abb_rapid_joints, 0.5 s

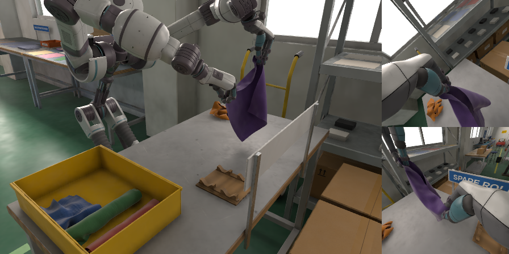R joints 163 28 -147 90 -1 24 168, 836 -49 1108, -19 53 -82, 94 34 0, 0, tips 20 51 153, 29 64 155, 7 58 153. L joints 151 20 -109 68 85 -110 112, 874 165 1228, 0 0 -100, -26 -97 0, 0, tips 20 -50 154, 32 -63 155, 5 -62 154. Torso joints 385. Base. Camera 1386 -961 1465, -56 71 -42, 78 62 1
T_ROB_R: MoveAbsJ [163.3,28.2,-146.7,90.4,-1.2,24.2,167.7], vmax, fine, tool0;
T_ROB_R: g_MoveTo 0.0;
T_ROB_R: Set_thumb [20.2,51.4,153.3];
T_ROB_R: Set_index [29.5,64.3,155.4];
T_ROB_R: Set_middle [6.8,58.0,153.1];
T_ROB_L: MoveAbsJ [150.9,19.9,-109.2,68.0,85.1,-110.2,112.2], vmax, fine, tool0;
T_ROB_L: g_MoveTo 0.0;
T_ROB_L: Set_thumb [20.0,-50.4,153.5];
T_ROB_L: Set_index [32.1,-63.3,155.2];
T_ROB_L: Set_middle [5.2,-62.4,153.9];
Set_torso [385.3];
Set_base [0.0,0.0,0.0];

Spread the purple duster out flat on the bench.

T_ROB_R: MoveAbsJ [166.8,26.2,-147.1,85.1,-15.4,32.2,172.2], vmax, fine, tool0;
T_ROB_R: Set_thumb [24.9,80.4,141.0];
T_ROB_R: Set_index [28.4,42.4,146.0];
T_ROB_R: Set_middle [6.9,52.2,149.7];
T_ROB_L: MoveAbsJ [150.2,19.1,-109.2,67.9,85.1,-109.9,113.2], vmax, fine, tool0;
T_ROB_L: Set_thumb [24.7,-81.6,140.2];
T_ROB_L: Set_index [28.0,-41.1,145.3];
T_ROB_L: Set_middle [6.4,-53.8,149.1];
Set_torso [384.2];
Set_base [0.1,0.0,0.0];
